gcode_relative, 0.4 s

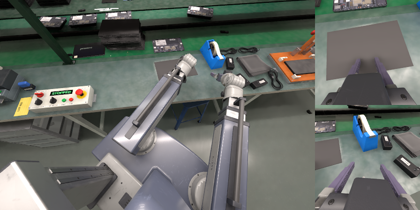R 652 48 77, 69 32 -64, 42 -91 0, 80. L 558 289 24, 36 36 -86, 70 -71 0, 44. Camera 10 39 670, 35 28 -89, 62 -79 0

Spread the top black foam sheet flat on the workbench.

T2 G91 G1 X0.2 Y0.3 Z0.0 A0.0 B0.0 C0.0 S80.0
